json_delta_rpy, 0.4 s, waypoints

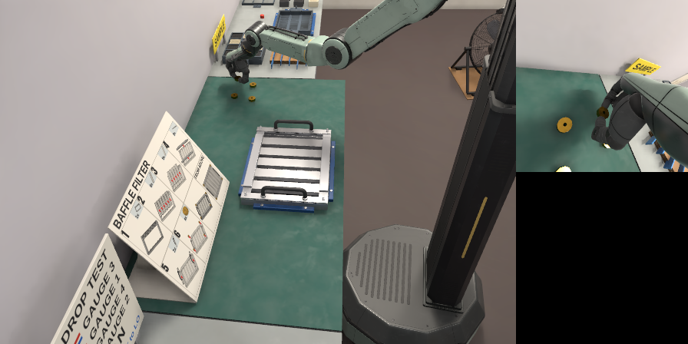R 745 -327 33, 0 0 -100, 79 -62 0, 10, tips 22 35 129, 24 75 131, 8 53 77, -13 50 69. Base. Camera 210 1150 976, 23 -70 -67, -96 -26 -6

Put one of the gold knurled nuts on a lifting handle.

{"arm": {"position": {"x": 0.1, "y": -0.1, "z": 4.4}, "rotation": {"roll": 0.1, "pitch": 0.1, "yaw": 0.0}, "grip": 0.00, "thumb": {"thumb_x": 0.0, "thumb_y": 4.4, "thumb_z": -1.8}, "index": {"index_x": 1.0, "index_y": -5.6, "index_z": -2.0}, "middle": {"middle_x": 0.0, "middle_y": 0.7, "middle_z": -0.9}, "ring": {"ring_x": 0.0, "ring_y": 2.0, "ring_z": -1.0}}}
